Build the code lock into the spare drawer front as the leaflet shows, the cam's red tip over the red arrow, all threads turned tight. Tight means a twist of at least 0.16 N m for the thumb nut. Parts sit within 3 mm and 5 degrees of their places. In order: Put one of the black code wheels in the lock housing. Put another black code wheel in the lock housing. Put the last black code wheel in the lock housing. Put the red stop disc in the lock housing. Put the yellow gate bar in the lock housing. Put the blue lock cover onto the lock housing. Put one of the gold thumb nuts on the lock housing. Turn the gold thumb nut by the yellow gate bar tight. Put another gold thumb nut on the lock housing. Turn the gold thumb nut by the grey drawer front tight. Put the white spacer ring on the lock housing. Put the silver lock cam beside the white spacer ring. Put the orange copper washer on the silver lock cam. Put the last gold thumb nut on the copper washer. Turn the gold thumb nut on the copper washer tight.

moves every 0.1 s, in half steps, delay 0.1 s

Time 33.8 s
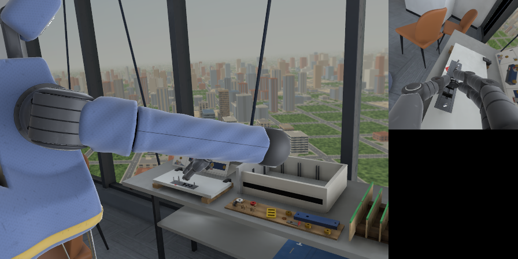C514 R478649618443565551545472585011t500482676i515509676m485521678e545572467

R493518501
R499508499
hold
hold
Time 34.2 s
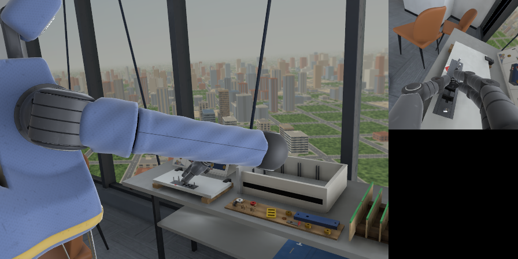C514 R477653619443564552545472585011t500482676i515509676m485521678e544575469

hold
hold
R500502500
R501506499501500499500
R501506499
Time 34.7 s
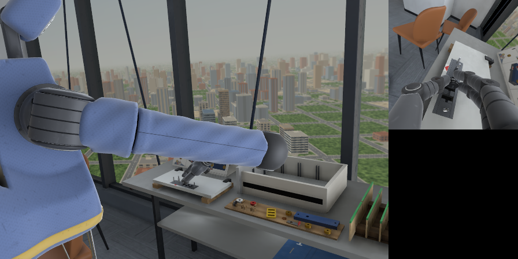C514 R478654619443564552545472585011t500482676i515509676m485521678e544575469

R501506499
R499508499m500487495
R497508500
R497508500
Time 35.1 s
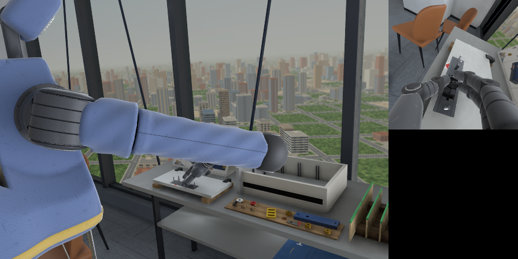C514 R478656619443564552545471584011t500482676i515509676m485521678e544576468

R497508500
R497508500t500508498i500499500
R497504500
Rt500509497
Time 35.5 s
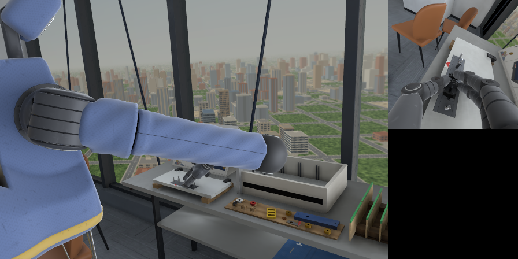C514 R478658619443564552545471584010t500482676i515509676m485520678e543577468

Rt500508497
Rt500506498i500501500m500489496
Rt500505498m500490497
Rt500502499m500495498
Rt500499500i500499500m500499500
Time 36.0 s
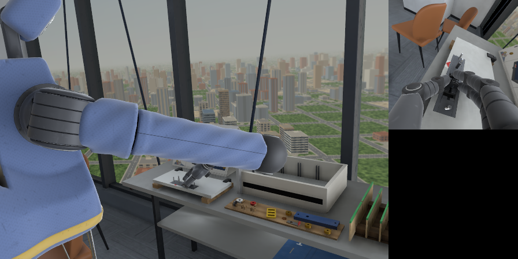C514 R478658619443564552545471584011t500482676i515509676m485521678e543577468

Rt500499500i500501500m500501500
Rt500497500i500503500m500503500
Rt500496500i500505500m500504500
Rt500493500i500511501m500506499
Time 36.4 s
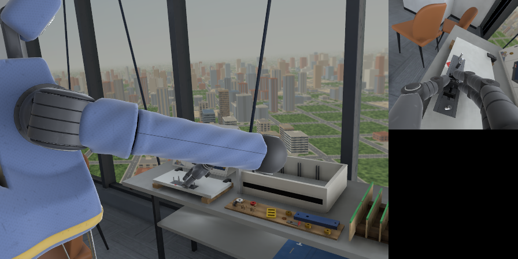C514 R478658619443564552545471584014t500480676i515510676m485523678e543577468

Rt500492500i500512502m500504500
Ri500510502m500500499
Rt500494501m500498500
Rt500495501i500503501
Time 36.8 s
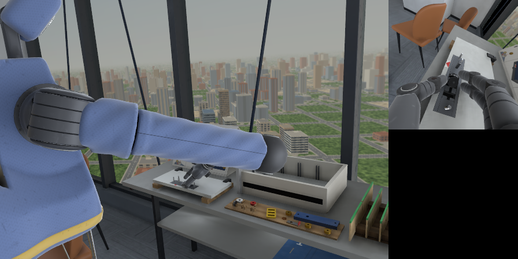C514 R478658619443564552545471584027t500475676i515522677m485527678e543577468

hold
hold
R496496499500502494500t500496502i500501500
R494492500499502490500t500496502
R493486501492502483500
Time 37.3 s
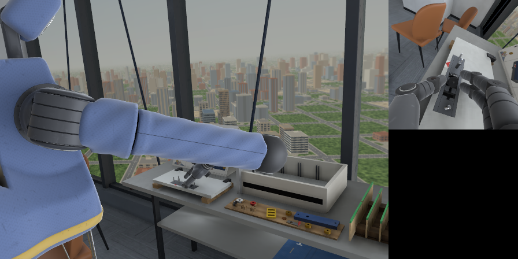C514 R478658619445565552545471584029t500473676i515524678m485525678e543577468

R491480506483500477500
R487480510475500469500t500501500e488420585
R487488510469500463500t500503499e474406609
R486492511465500459500
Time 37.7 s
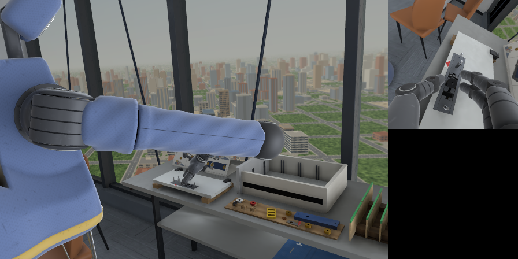C514 R477655619456578545542474587032t500470678i515525678m485525678e543566479

R487496510464500457500
R489500508468500461500t500501500
R491500506475500469500t500501500
R494500503483500480500
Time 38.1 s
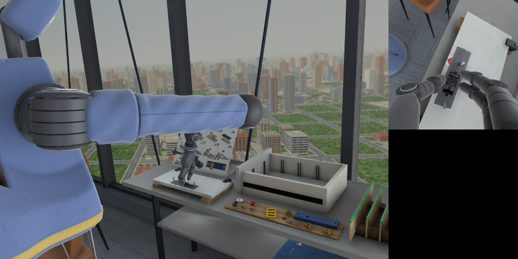C514 R476655621481595524536484592030t500473677i515525678m485525678e532549504

R496500501490500487500
hold
hold
hold
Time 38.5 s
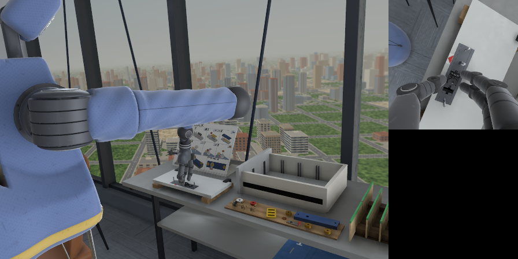C514 R475656621491598516534488593029t500473677i515525678m485525678e526544513

hold
hold
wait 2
R499498499
hold
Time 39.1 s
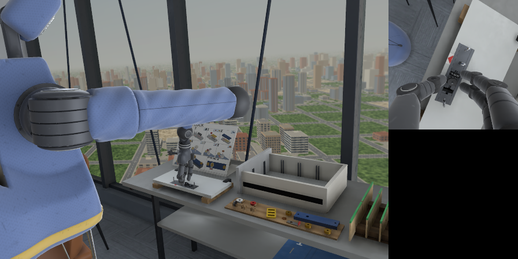C514 R475656621491598515534488593029t500473677i515525678m485525678e526544513

hold
hold
R499500501499500501500
R497502503496500504500
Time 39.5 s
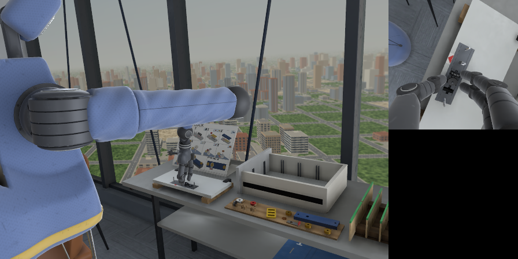C514 R475656621491598515534489593029t500473677i515525678m485525678e526544513

R496504504496502504500
R497506503
R499506501e494502508
R497504500
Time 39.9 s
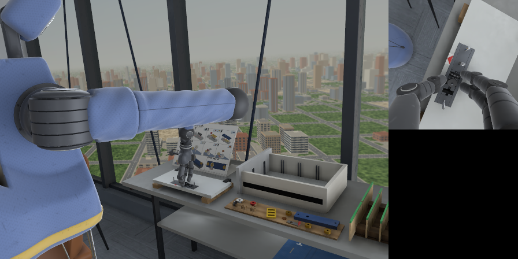C514 R475657622489598513535492593029t500473677i515525678m485525678e525546514

R497504500
R497504500
R497498500
hold
hold
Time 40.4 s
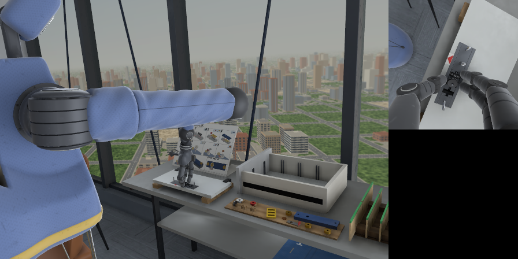C514 R475658622489598513535492593029t500474676i515525678m485525678e525545514

hold
hold
hold
R497500503496500504500
R496500504491500506500
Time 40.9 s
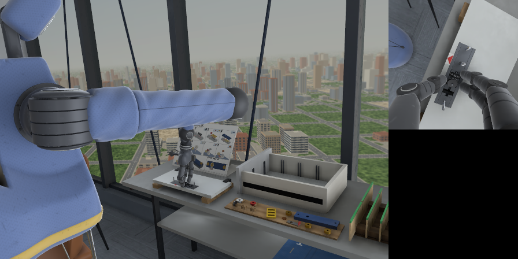C514 R475658622487598512535493593029t500474677i515525678m485525678e524546515

hold
hold
hold
Rt500505500i500495500m500496500
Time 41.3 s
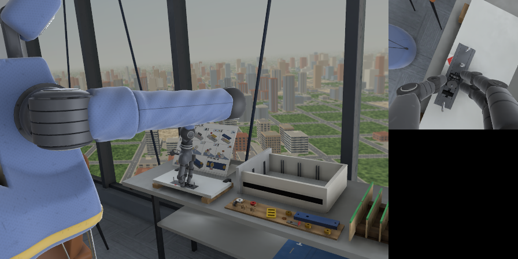C514 R475658622486599510535496593029t500474677i515525678m485525678e523546516

hold
Rt500505500i500495500m500495500
Rt500505500i500495500m500496500
Rm500496500
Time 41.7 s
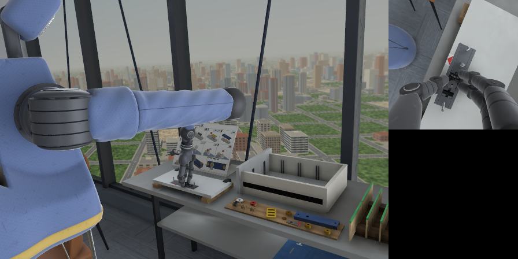C514 R475658622486599510535496593019t500479677i515520678m485521678e523546516

Rt500505498i500497499m500496499
Rt500510496i500493497m500491497
Rt500509496m500493497
Rt500506498i500495499m500493498
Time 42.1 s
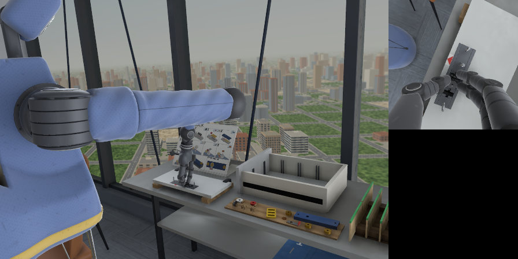C514 R475658622486599510535496593007t500486674i515513676m485519677e523546516

Rt500500501i500501501m500495499
Rm500498500
Rt500499501i500501501
Rm500498500
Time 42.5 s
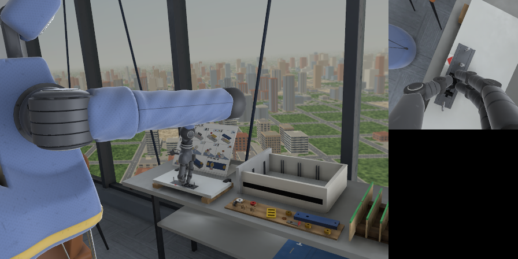C514 R475658622486599510535496593005t500487674i515513677m485516677e523545516

hold
hold
R499502499t500498501i500501500m500499500
hold
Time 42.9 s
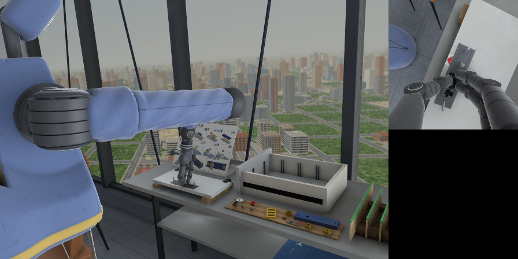C514 R475658622486599510535496593004t500487674i515513677m485516677e523545516

Rm500500501
Rt500497502i500501501
hold
hold
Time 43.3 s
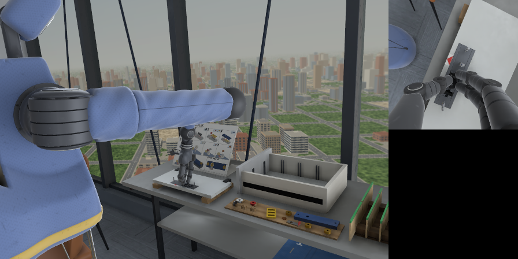C514 R475658622486599510535496593006t500487675i515514677m485516678e523545516

Rt500497501i500501500
Rm500501500
R497498500
hold
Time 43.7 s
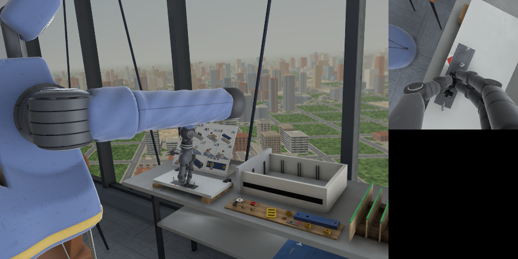C514 R475658622486599510535496593007t500487675i515515678m485516678e523545516

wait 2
Rm500499500
Rm500499500
R499500499t500494501i500504500m500503500
R499502499t500488501i500511500m500510500
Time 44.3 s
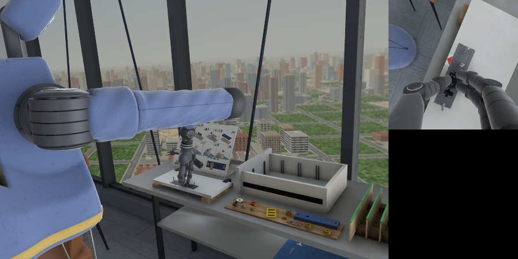C514 R475658622486599510535496593009t500485676i515515678m485517678e523545516

Rt500484501i500514500m500513500
hold
R497498500i500507500m500506500
Rt500497500
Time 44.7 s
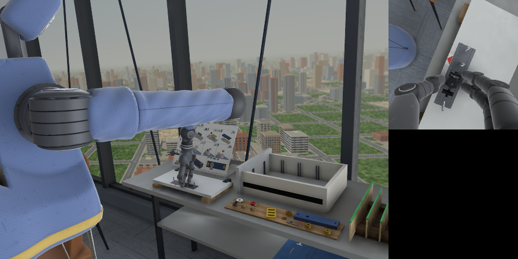C514 R475658622486599510535496593038t500469677i515529678m485529678e523546516

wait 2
R497496500
R497494500
R497492500
R497490500
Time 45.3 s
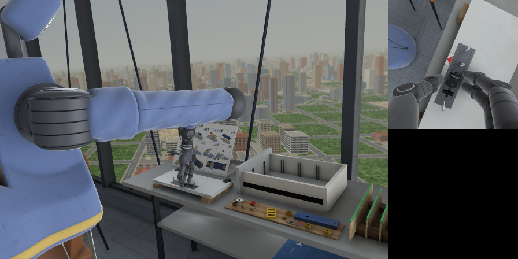C514 R475658622486599510535496593040t500468677i515531678m485530678e523546516

R497484500499498496500
R497480500497498491500
R494476500496500490500e481466524
R494474500494500489500e476452529
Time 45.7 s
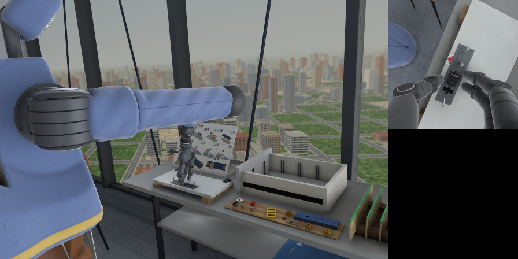C514 R475655622489599509534496594040t500468677i515531678m485530678e522543517

R496474501496500487500e476456529
R497480500494500489500e474466528
R499486499496500493500
R497492500497500494500
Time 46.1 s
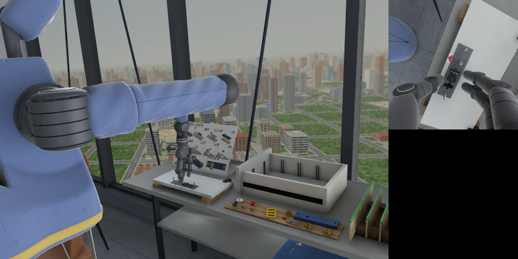C514 R475650622498600505534496594040t500468677i515531678m485530678e517532523

hold
hold
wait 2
Rt500497501i500504501m500504501
Rt500482505i500519505m500520505
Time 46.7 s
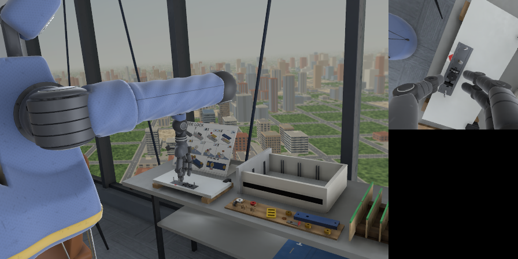C514 R475650622499600504534496594041t500468677i515531678m485530678e516532524

Rt500463505i500534504m500535504
Rt500451500i500549500m500550500
Rt500460496i500538497m500538497
Ri500525496m500526495
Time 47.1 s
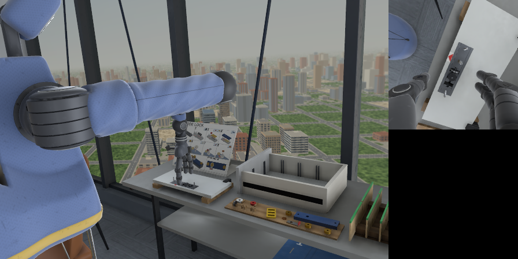C514 R475650622499600504534496594125t500425681i515572682m485573683e516532524

Rt500487496i500512497
Rm500506498
Rt500498499i500502499m500501499
Rt500509500i500492500m500492500
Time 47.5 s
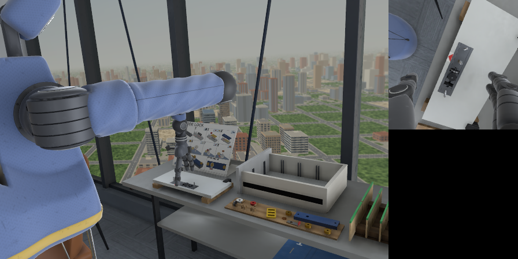C514 R475650622499600504534496594152t500407677i515590679m485590678e516532524

Rt500513500i500489500m500489500
Rt500511499i500490499m500489499
Rt500509499i500491499m500490499
R497498500500502500500t500507500i500490500m500489500
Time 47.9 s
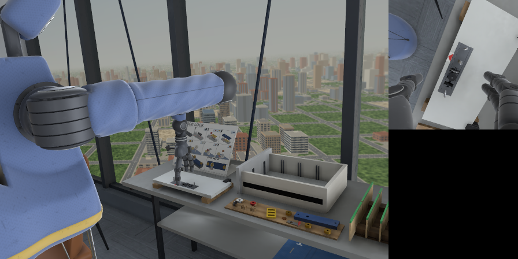C514 R475650622499600504534496594134t500421677i515578678m485577678e516532524

Rt500506500i500489500m500488500
R497500500500502500500t500506500i500488500m500488500
R497500500500504500500t500507500i500489500m500488500
R497500500500504500500t500508500i500489500m500488500
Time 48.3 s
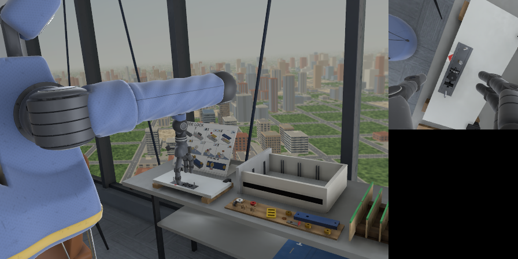C514 R475650622499600504536497593112t500429677i515564678m485563678e516532524

R497498500500504500500t500508500i500488500m500488500
R497500500500504500500t500508500i500489500m500488499
R497500500500504500500t500509500i500488497m500488493
R497500500500504500500t500509500i500488491m500488488
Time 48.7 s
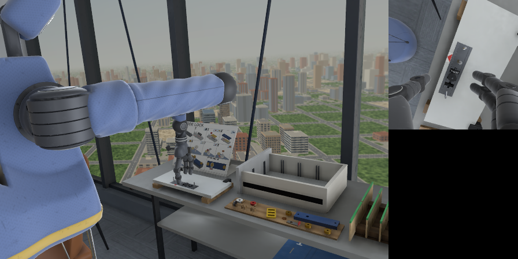C514 R475650622499600504539497592089t500438677i515551678m485548677e516533524

R497500500500506500500t500510500i500488486m500487484
R497500500500506500500t500509499i500488485m500489488
R499500501499506501500t500511492i500489490m500490493
R499502501t500512487i500490495m500491498
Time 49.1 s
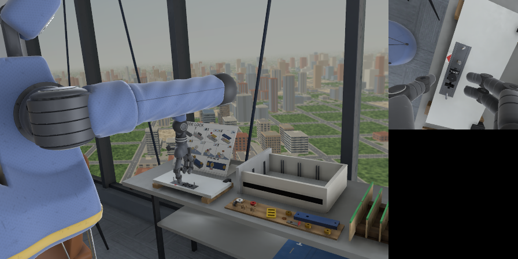C514 R475651622499600504543497590060t500450676i515534663m485532661e517534524

R497502500500504500500t500513484m500495500
R499502499500506500500t500512489i500495500m500496500
R499500499500508500500t500509494i500496500
R497500500499508499500t500507498
